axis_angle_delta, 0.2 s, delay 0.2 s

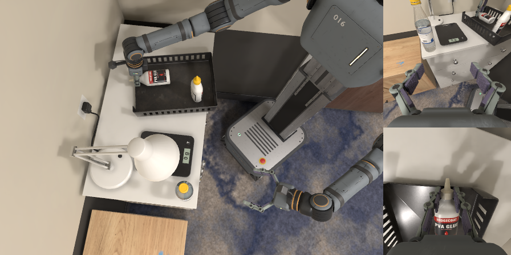R 556 -492 983, 11 -7 -99, -52 -85 0, 28. L 505 141 1092, 44 -77 -47, -87 -50 0, 102. Camera 721 95 2077, -19 -23 -95, -78 62 0

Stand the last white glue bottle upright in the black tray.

right position: -0.7 0.4 3.7; rotation: -0.52 -0.86 -0.01 15.7; gripper: 1.8
left position: -0.1 0.0 0.0; rotation: -0.75 -0.65 0.10 0.1
